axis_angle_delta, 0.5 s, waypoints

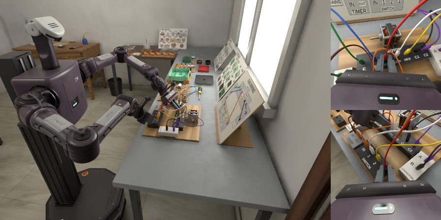R 513 53 56, 50 51 -70, 72 -70 0, 10. L 655 177 57, 64 -32 -69, -45 -89 0, 10. Base. Camera 606 -853 657, -3 86 -50, 100 3 -1

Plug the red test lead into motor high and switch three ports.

right position: 0.1 0.0 -1.0; rotation: -0.65 0.75 0.08 1.0; gripper: 0.0
left position: 0.1 0.0 -1.1; rotation: 0.28 0.96 -0.08 0.9; gripper: 0.0
base: 0.0 0.0 0.0
